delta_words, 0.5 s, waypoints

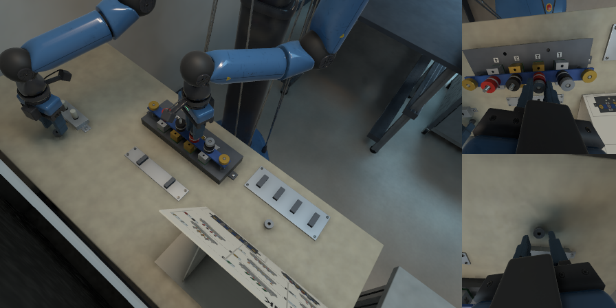R -413 748 531, 0 100 0, -92 0 40, 39. L -13 680 504, 0 100 0, 58 0 -81, 24. Base. Camera 1588, 11 84 53, 99 -13 0

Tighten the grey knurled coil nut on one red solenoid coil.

R right 0 L right 0 ccw 19 open 15 B500500500
